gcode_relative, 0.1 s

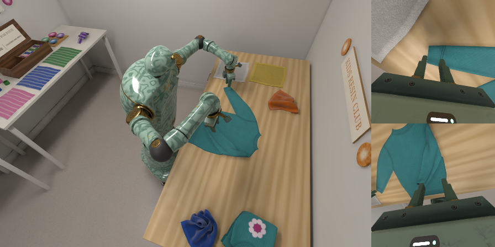R 480 -131 1044, 12 14 -98, -8 -99 -15, 42. L 440 409 850, 0 0 -100, 56 -83 0, 30. Base. Camera 612 -736 1894, -27 54 -80, 94 34 -8

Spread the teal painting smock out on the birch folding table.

T2 G91 G1 X-0.3 Y0.3 Z-7.8 A0.1 B0.1 C1.7 S30.0
